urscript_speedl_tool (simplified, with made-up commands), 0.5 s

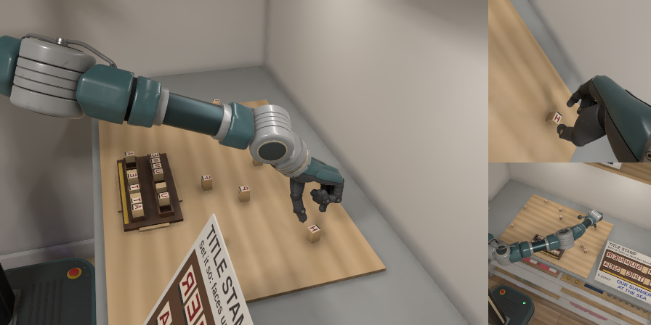R 138 562 636, 8 99 -14, 82 2 57, 21, tips 15 22 124, 15 72 126, 6 44 75, -10 40 66, -22 39 60. Base. Camera 643, 1 58 82, 100 -1 0

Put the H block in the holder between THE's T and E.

speedl(in_tool([-0.012, 0.009, 0.032, 0.01, 0.01, 0.12]), a=5)
rq_move(200)
set_thumb([0.000, 0.000, 0.000])
set_index([0.000, 0.000, 0.000])
set_middle([0.000, 0.000, 0.000])
set_ring([0.000, 0.000, 0.000])
set_little([0.000, 0.000, 0.000])
set_base([0.000, 0.000, 0.000])
